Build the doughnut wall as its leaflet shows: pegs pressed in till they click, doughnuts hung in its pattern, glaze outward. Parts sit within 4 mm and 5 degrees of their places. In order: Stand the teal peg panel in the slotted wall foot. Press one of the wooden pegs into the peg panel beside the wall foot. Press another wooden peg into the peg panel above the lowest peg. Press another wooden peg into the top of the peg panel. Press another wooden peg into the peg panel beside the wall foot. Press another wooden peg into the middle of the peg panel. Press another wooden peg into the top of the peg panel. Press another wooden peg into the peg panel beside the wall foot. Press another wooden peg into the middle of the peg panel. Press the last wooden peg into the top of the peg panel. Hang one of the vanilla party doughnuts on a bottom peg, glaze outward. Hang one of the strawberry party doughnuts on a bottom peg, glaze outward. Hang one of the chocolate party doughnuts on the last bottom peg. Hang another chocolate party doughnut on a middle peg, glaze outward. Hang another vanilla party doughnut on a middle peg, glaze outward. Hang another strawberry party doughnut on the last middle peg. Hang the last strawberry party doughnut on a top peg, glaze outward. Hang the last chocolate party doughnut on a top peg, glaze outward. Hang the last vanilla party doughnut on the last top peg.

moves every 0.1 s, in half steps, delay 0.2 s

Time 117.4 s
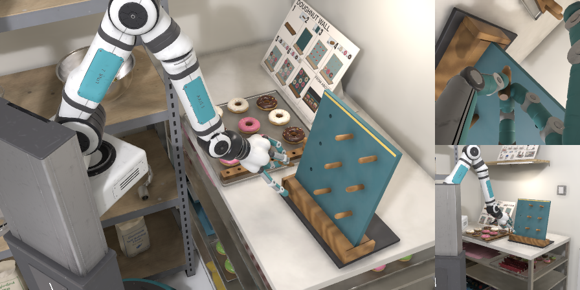C541 R535749520574558534561421502006t500488645i589471645m505507646r492510646l411471645e453617498

R502502465499490464500
R504502469500492466500
R509504475500496470500
R518504488499498478500
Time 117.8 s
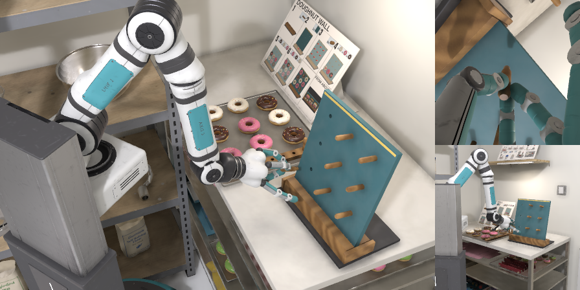C541 R535749512583539540539408508006t500488645i589471645m505507646r492510646l411471645e463625490

R528508501499498485500
R524506507500498491500
R512504505
hold
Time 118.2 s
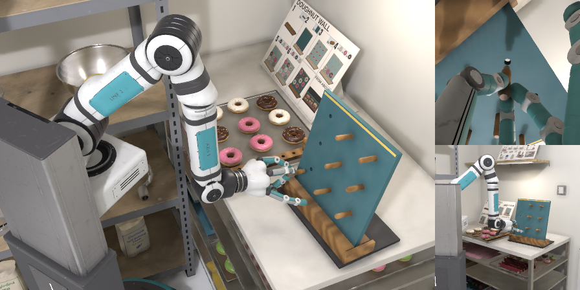C541 R539750509587525542523403510006t500488645i589471645m505507646r492510646l411471645e472633485

Rt499529476m484478480
hold
hold
hold
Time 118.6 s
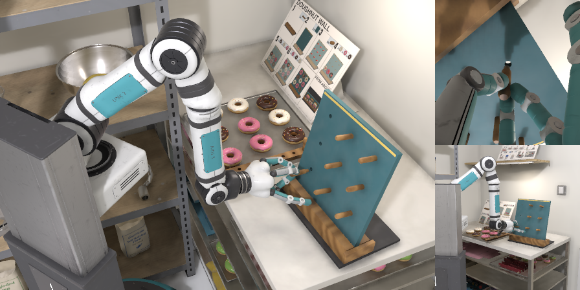C541 R541750510587523543521403510006t500488645i589471645m505507646r492510646l411471645e473635485

R498498501t499529477r518475476
hold
R498498501
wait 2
R502498508499506498500
R505498513498510496500
R508500514498508496500
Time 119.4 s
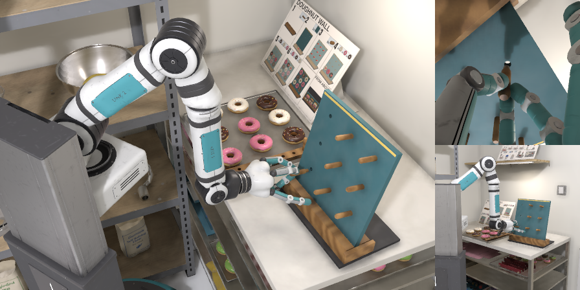C541 R541750510587523543521403510006t500488645i589471645m505507646r492510646l411471645e473635485

R509502509
R510502506
R509500504t499529478r519475476
R509500504t499528477m485480481r519475475
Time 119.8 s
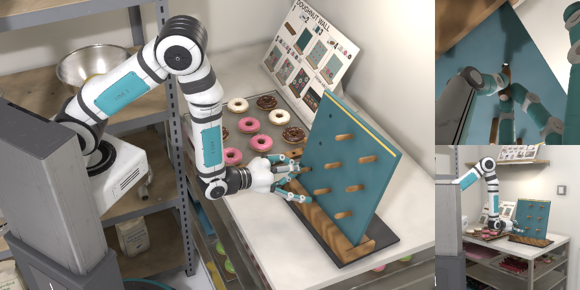C541 R543751512590522538520402510006t500488645i589471645m505507646r492510646l411471645e475636490

R510502506t500520484m487483484r514486486l501500500
R510502506t500493505i523492484m501504503r500507504l477492484
R509502504t500496505i524492484m499500505r502504504
R504500503t500498504m498499505r503503503
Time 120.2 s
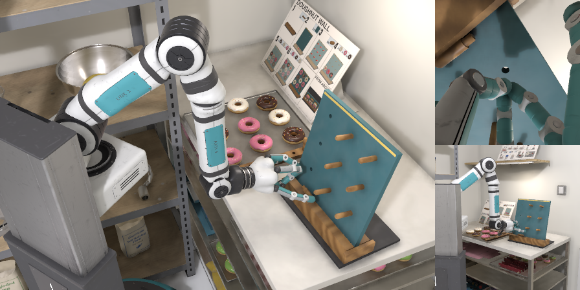C541 R545751514590522538520402510000t500494642i589471645m504503644r493503643l411471645e475636491

Rt500503501r504499501
Rt500502500i503500497m498499500r504498502l501500500
Rt500488500i502500497m504508503r496508501l516505512
Rt500489499i501500498m504508503r496508501l517506512
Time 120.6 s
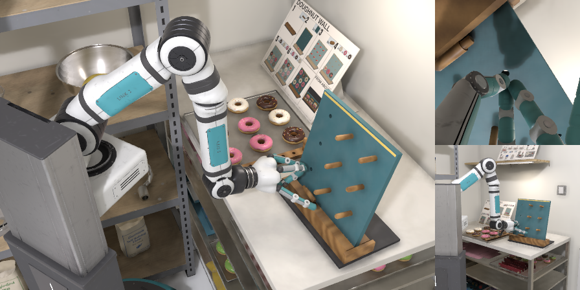C541 R547752514590522538520402510002t500491647i612463630m506506651r493507647l388464630e476637491

Rt500475507i499500500r496508501l518506511
Rt500468507m505507502r495508500l513504507
Rt500468505m505507502r495508501l511504504
Rt500467501m505507502r494509501l509503503
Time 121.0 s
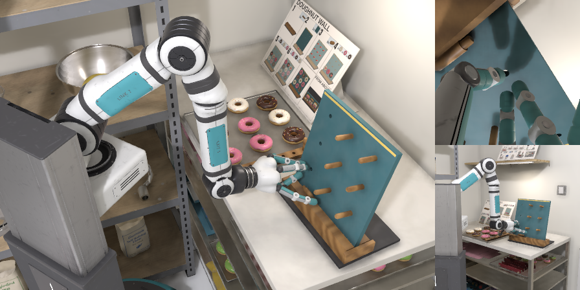C541 R547752514590522538520402510019t500478648i612464629m508511653r490513649l405469641e476637491

Rt500467497m505507502r492511502l507502502
Rt500467494m505507502r492511502l507502501
Rt500468490m505507502r492512501l507502501
Rt500468489m505507502r492512501l506502500
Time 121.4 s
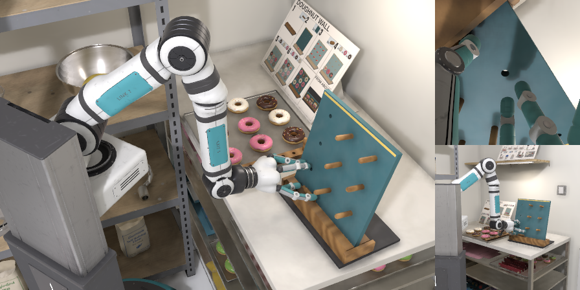C541 R547751514590522538520402510058t500435654i611464630m511514654r483523650l417473646e476637491

Rt500469488m505507502r491512500l505502500
Rt500469487m505507502r491512500
Rt500469486m505507501r491512499
R486512496t500469486m505507501r491512498
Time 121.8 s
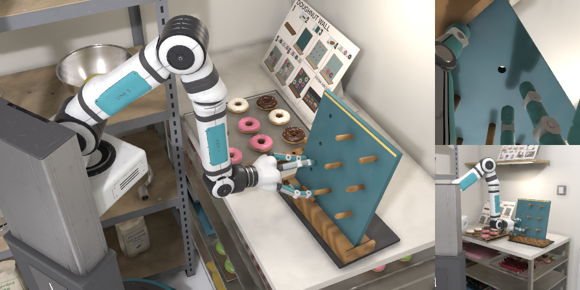C541 R547750514590520538518402509081t500425651i611464630m515520656r473537652l425475647e475637491

R465508485m505507501r492511498
R446502475501500506500t500469486m505507501r492511497
R441498470509502509500t500470485m505507501r492511497
R455486474519504510500t500484489m505507501r493509497
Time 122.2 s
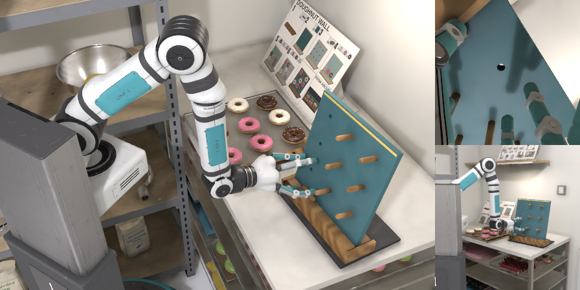C541 R545749513590520538518402509101t500418648i611464630m518524657r463551650l426476647e475636490

R475490484525506514500t500489492m505507500
R495496491531508515500t500492494m505507500
R503498494534508516500t500493494m505507500
R503500494534508516500t500493495
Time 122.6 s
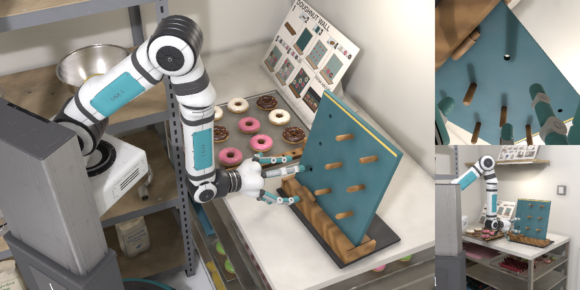C541 R536748508590522538525403497137t500385631i611464630m523531658r455562647l426476647e471633485

R502498495532508517500t500494494m505507500
R502498495532508517500t500497497m505507500
R502498495534508516500m505507500
R503498494534508516500m505507500
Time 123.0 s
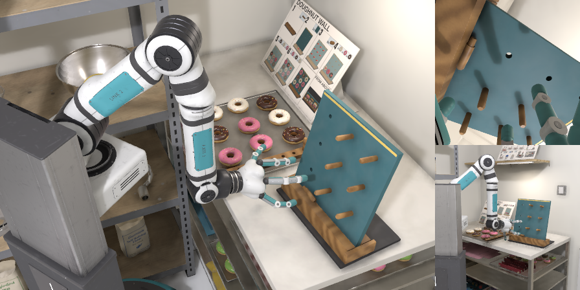C541 R537749507589524538536411472145t500377625i611464630m524533658r454563647l426476647e471632485

R502498495532508517500m505507500
R502498495532508517500m505507500
R502498495532508517500m505507500
R502498495533508514500m505507499
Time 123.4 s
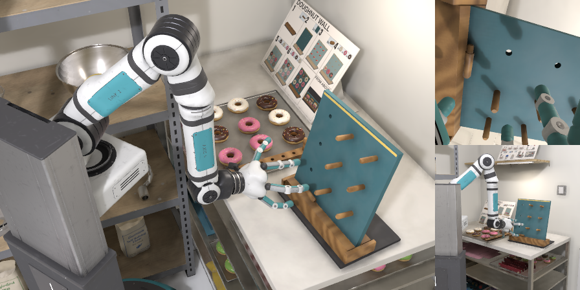C541 R537748506589525539544426449148t500377624i611464630m527537658r454563647l426476647e470632484

R503498496533508514500m505507499
R503500496532508517500m505507499
R503498494532510517500t500501500m505507499
R503498494532510517500t500504503m505507499
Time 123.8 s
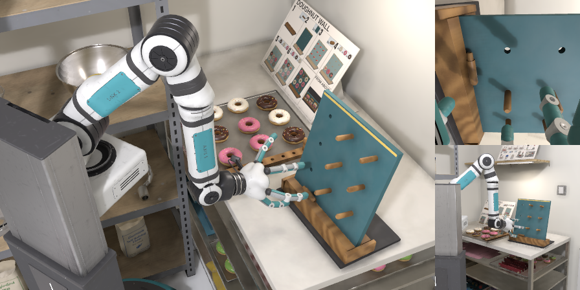C541 R538748505588526540548446430153t500376624i611464630m531542658r454563647l426476647e469631482

R502498495532510517500t500505503m505507499
R502498495532508517500m505507499
R502498495532508517500t500502501m505507499
R502498495532510517500m505507498
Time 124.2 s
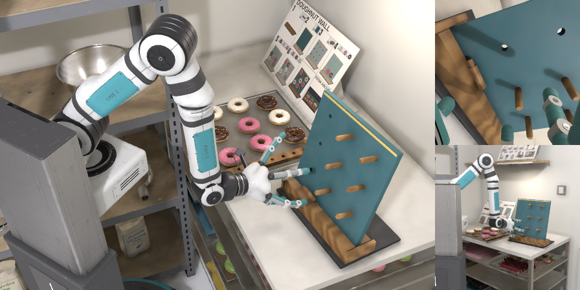C541 R539748503587528540547471417155t500380626i611464630m534547657r454563647l426476647e468631482

R502498495532510517500m505507498
R503498496530510518500m505507498
R503498496529510516500m505507498
R503498496529510516500m505507498
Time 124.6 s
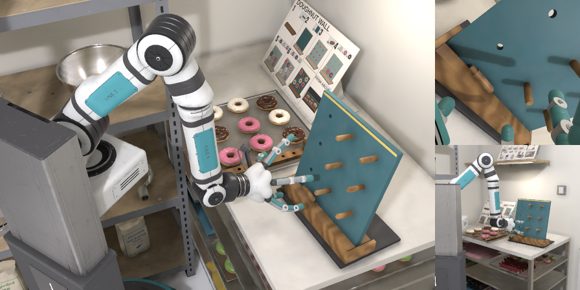C541 R540748502587529541543498410158t500381627i611464630m538552656r454563647l426476647e468630481

R505500497526508515500m505507498
R512500501522506511500m505507498
R523504508513504507500m505507497
R527506513506502503500m505507497
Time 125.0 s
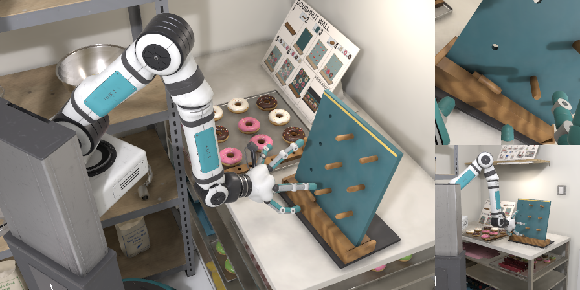C541 R541748501586531541536522409158t500381627i611464630m542557655r454563647l426476647e467629481

R517504511m505507497
hold
Rm505507497
R497498499m505507497
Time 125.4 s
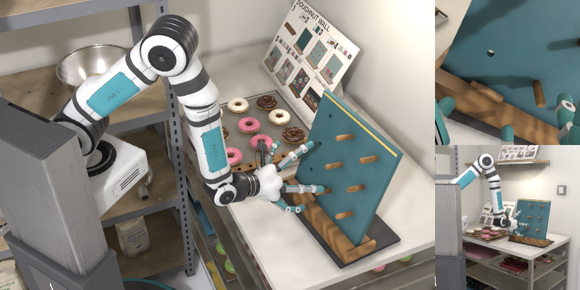C541 R545750503586531542533530410158t500381627i611464630m546562653r454563647l426476647e469631482

Rm505507497
Rm505507496
Rm504507496
Rm505507496
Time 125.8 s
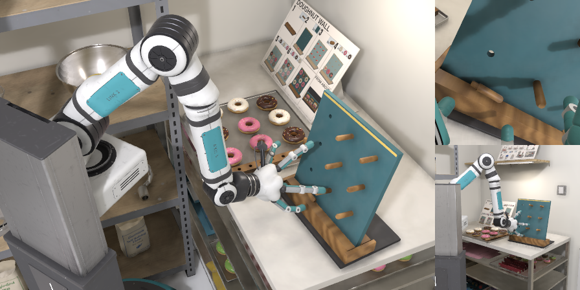C541 R545749503586531542533530410158t500381627i611464630m550569650r454563647l426476647e469631482

hold
Rm505506496
Rm505506496
Rm504506496
Rm504506496
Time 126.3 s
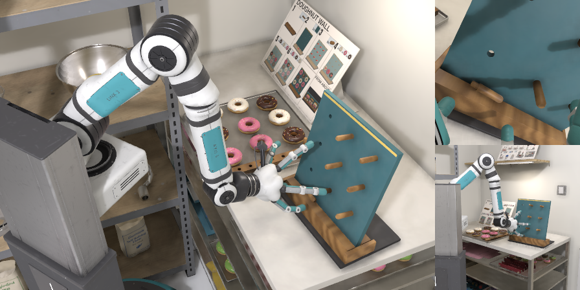C541 R545749503586531542533530410158t500381627i611464630m555576647r454563647l426476647e469631482

Rm504506495
Rm504506495
Rm504506495
hold
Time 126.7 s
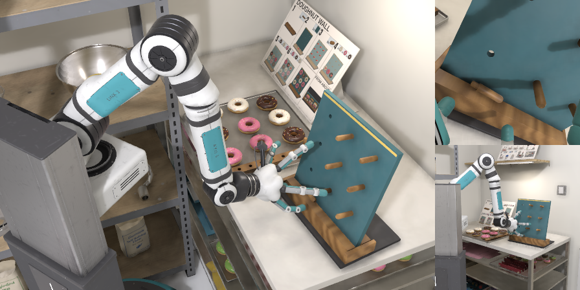C541 R545749503586531542533530410158t500382627i611464630m559582643r454563647l426476647e469631482

Rm504506495
Rm504506495
Rm504506495
Rm504506495
Rm504505495
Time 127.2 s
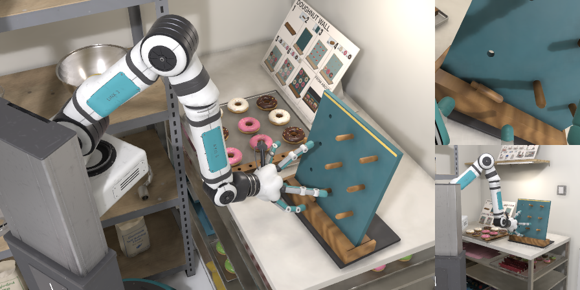C541 R545749503586531542533530410158t500382627i611464630m561585640r454563647l426476647e469631482

Rm504505494
Rm504505494
Rm504505494
Rm504505494
Rm504505494
Rm504505494
Rm504505494
Rm504505494
Rm504505494
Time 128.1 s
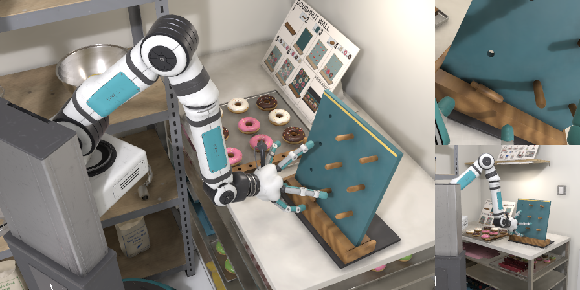C541 R545749503586531542533530410158t500381627i611464630m568593633r454563647l426476647e469631482

Rm504505494
Rm504505494r505493500l508502500
Rm503505494
Rm502503496
hold
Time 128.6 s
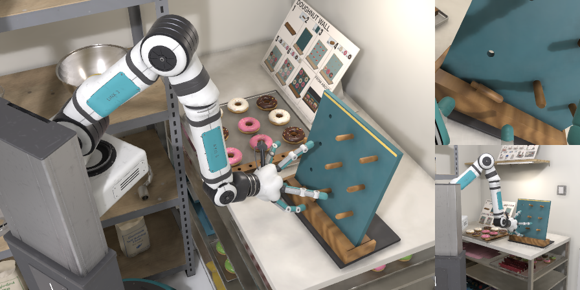C541 R545749503586531542533530410158t500381627i611464630m571596628r455562647l428477647e469631482

Rm502502497
Rm502503496
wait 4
R513502507m501502498
R527506513
R534508516499502498500
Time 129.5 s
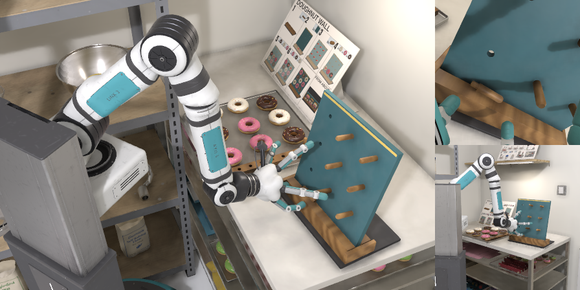C541 R545749503586531542533530410158t500382627i611464630m571598627r459556647l434478646e469631482

R532508517m501501498
R525506514m501501498
R519502510
R510502506m501502498
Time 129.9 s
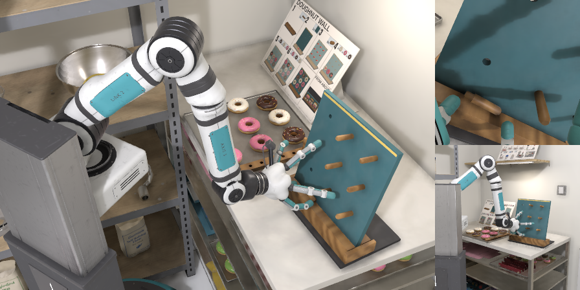C541 R552751506586530541533529410158t500382627i611464630m572599625r459556647l434478646e472634485

R505500504m501502498
hold
Rm501501498
Rm501501498
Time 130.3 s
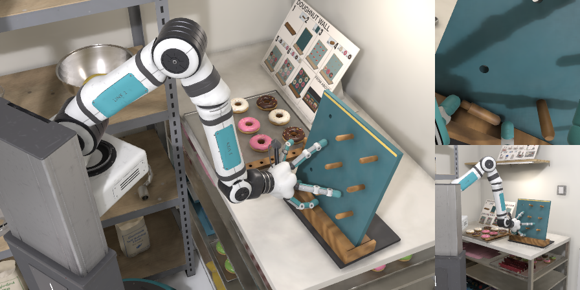C541 R555752508586530541532529410158t500382627i611464630m571598626r459556647l434478646e474635486

hold
R500498500m501501498
R503502501m501502498
R505508504502498499500m501502498
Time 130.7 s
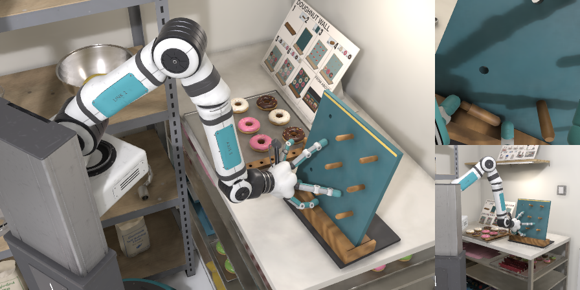C541 R555752508586530541532529410158t500382627i611464630m570597628r459556647l434478646e474635486

R505510504m501501498
R504508503m501501498
R501504502m501501498
R503502501m500500499
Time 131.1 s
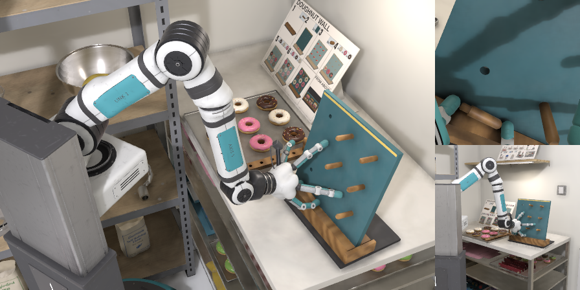C541 R556754508586530542533530410158t500382627i611464630m571598627r459556647l434478646e475637486

Rm499499501l499501500
Rm499499501
R502500504m500499501r500501500l499501500
Rr499501500
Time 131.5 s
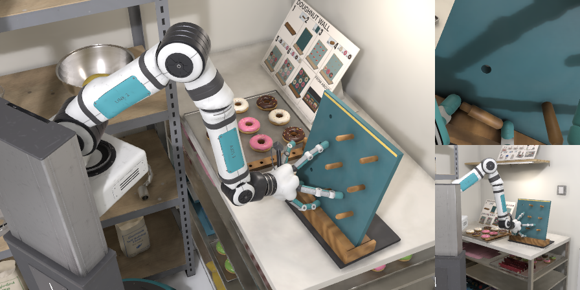C541 R557754508586530542534530411158t500382627i611464630m569596628r459556647l435478646e476638486

R501500502
hold
R498502501r497501500
R498504501r497501499
Rr496501499
Rr494501499
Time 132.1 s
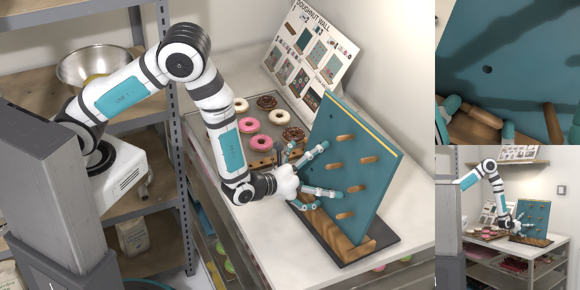C541 R557755509586530542533530410158t500382627i611464630m569595629r460556647l435478646e476638486

hold
Rr494502499
hold
Rr495501500l505503500
Rr496501500
hold
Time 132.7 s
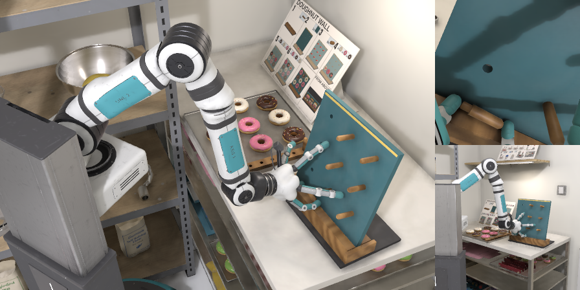C541 R557755509586530542533529410158t500382627i611464630m569595629r460556646l436478646e476638486

Rm500500499l501501500
Rl499500500
Rm500500499r496502499
Rm500501499
Rr497501500l505503500
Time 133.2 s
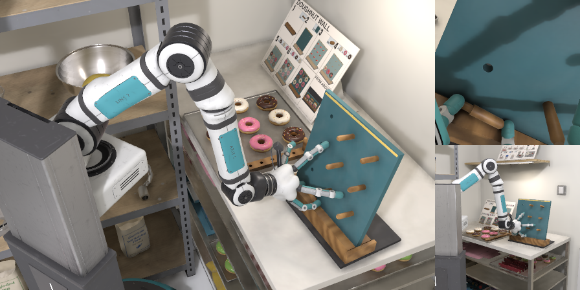C541 R557755509586530542533529410158t500382627i611464630m569594630r461555647l439480646e476638486

Rm501501499
Rm501501499
R497502499r496501499l501502500
Rm501501499r497500499
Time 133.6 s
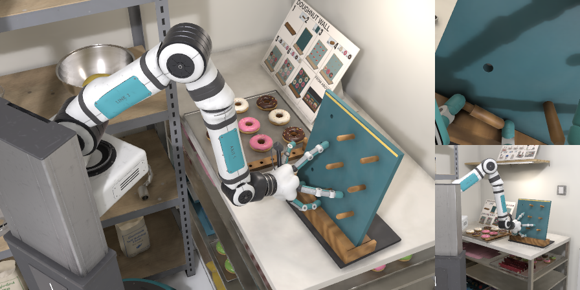C541 R557755509586530542533529410158t500382627i611464630m568593631r461555647l441481646e476638486

Rr496501499
Rm501501499r494501499l496499500
Rl494499500
Rl494499500
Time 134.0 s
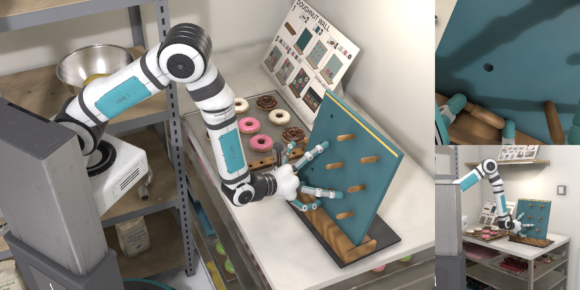C541 R557755509586530542533529410158t500382627i611464630m569594630r462555647l442481646e476638486

Rr496501500l494499499
Rl494499499
hold
hold
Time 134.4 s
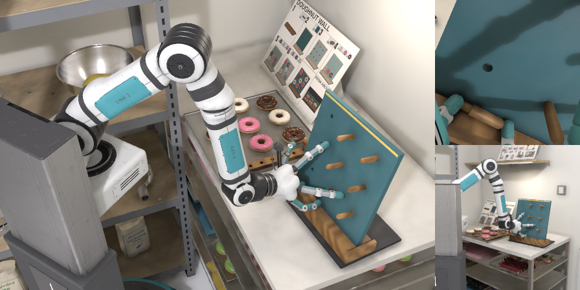C541 R557755508586529542534529410158t500382627i611464630m569594629r461555647l437480646e476638486

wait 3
Rl499500500
R494504501l499500501
Rl499501501
Rl498501501
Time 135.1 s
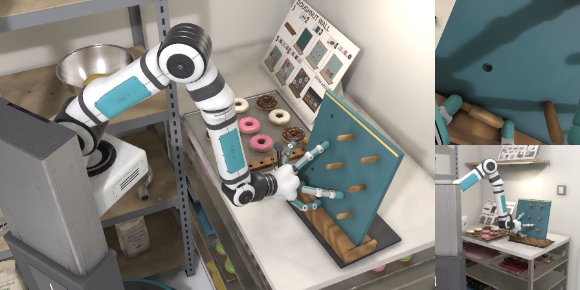C541 R557755508586529542533529410158t500382627i611464630m569594629r461555647l437479646e476638486

Rl497501500
Rl496501499
Rr501497500l501501499
Rr501496499l502501499
Rr502494499l502501499
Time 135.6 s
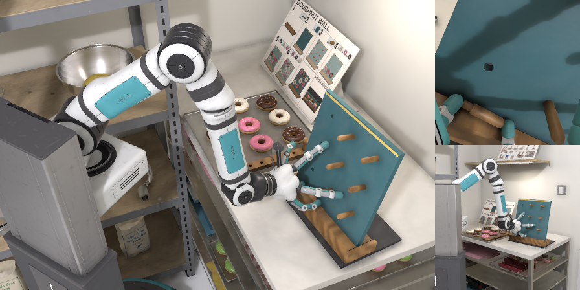C541 R557755509586529542533529410158t500382627i611464630m569594629r461555647l437480647e476638486

Rr500495499l500501499
Rr498496499l498501499
R498500501r496498500l496502500
hold
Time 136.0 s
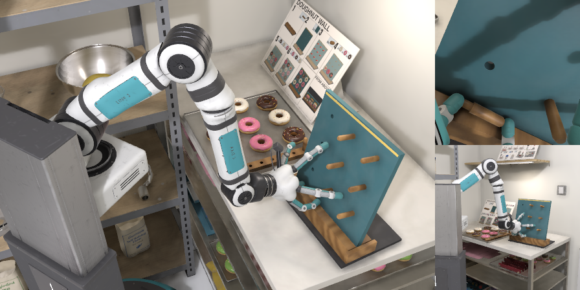C541 R557755508586530542533530410158t500382627i611464630m569594629r464551646l440479646e476638486

hold
hold
hold
R497498499
R496496500
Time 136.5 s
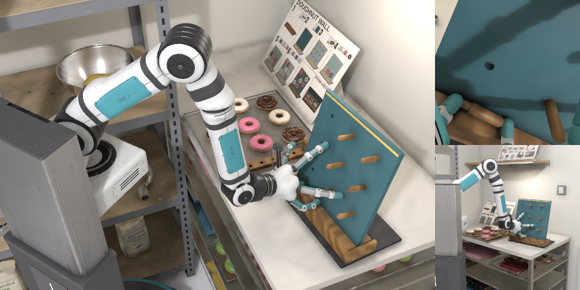C541 R557755509586530542533530410158t500382627i611464630m569594629r462551646l438479646e476638486

R496492500500500500500
R495490498r501502501l502501501
R496488497r502504501l504502501
R496490497r503504501l506503502
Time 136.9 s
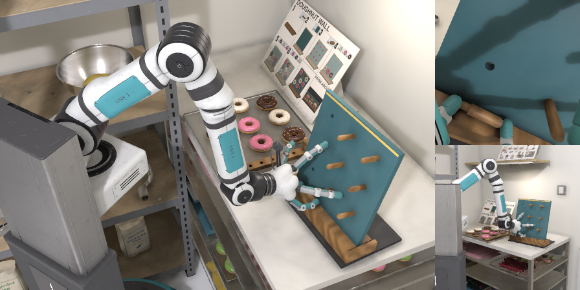C541 R556754509586530542533530410158t500382627i611464630m569594629r460551646l435479646e476638486

Rr502502501
Rr500498500l501500500
R498498501l498499499
Rr499497499
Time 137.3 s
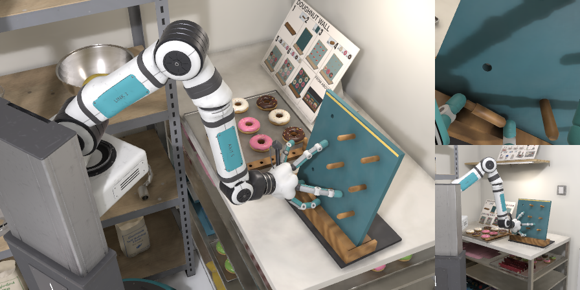C541 R556753508586530542533530410158t500382627i611464630m569594629r463556647l441481648e475636486

Rr498496499l496499498
Rr499494499l498500498
Rr500493499l500500499
Rr501493499l504502500
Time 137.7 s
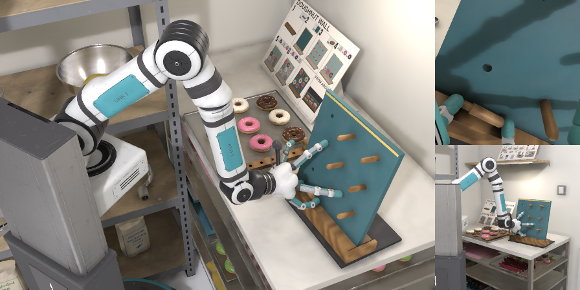C541 R556753508586530542533530410158t500382627i611464630m569594629r462553646l437479646e475636486

Rr502495500l508504501
Rr502497501l509506502
Rr502499502l508508502
Rr501499503l506510502
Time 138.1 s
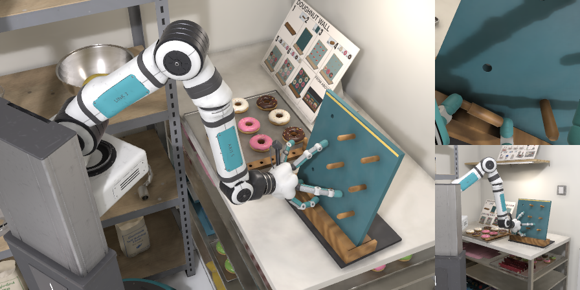C541 R556753508586530542533530410158t500382627i611464630m569594629r463550646l439478646e475636486

hold
hold
hold
R488494495
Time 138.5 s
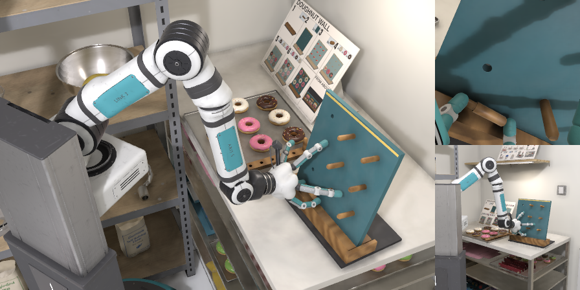C541 R556753508586530542533530410158t500382627i611464630m569594629r464555648l443483648e475636486

R476490490
R464486483
R457484480
R452484478
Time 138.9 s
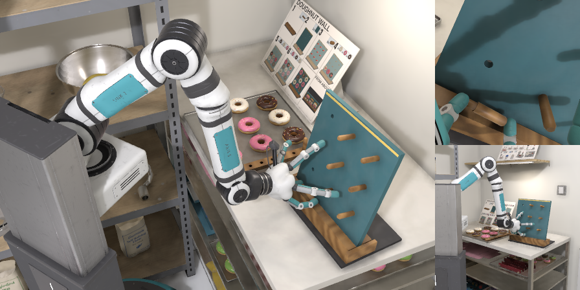C541 R553752507586530542533530410158t500381627i611464630m569594629r465555648l443483648e474635485

R451482476497498499500
R454486477490498498500
R460488480483498498500
R473494487475496500500
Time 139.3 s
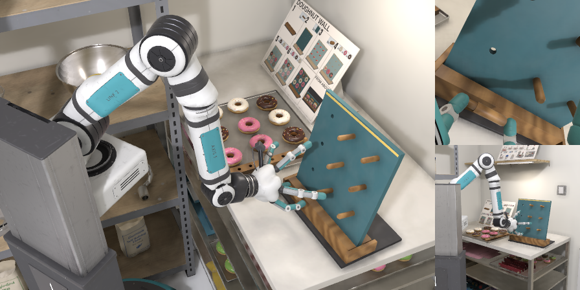C541 R543749502586530542534528410158t500381627i611464630m569594629r465555649l443483648e469631482

R485500490470496498500
R491502491465494498500
R492502493463492499500
R490502494463492499500
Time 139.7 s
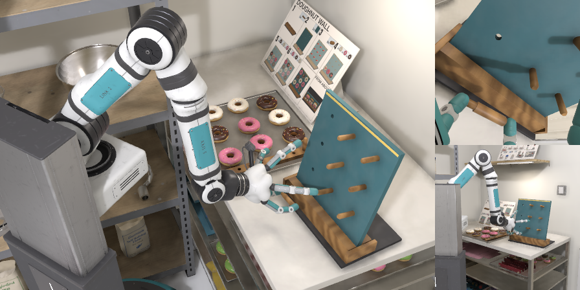C541 R538748499585537537537510407158t500381627i611464630m569594629r465555649l443483648e463626481

R490504494463492499500
R492502493463490499500
R492502493463488499500
R491502491464488501500
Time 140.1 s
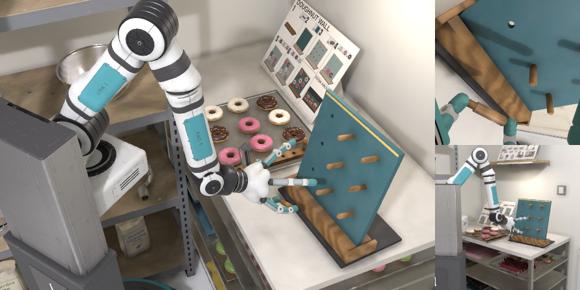C541 R536750497583546531542484411158t500381627i611464630m569594629r465555649l443483648e459623483

R489504492464488501500
R490504494464488501500
R490504494465486503500
R491502491466486504500
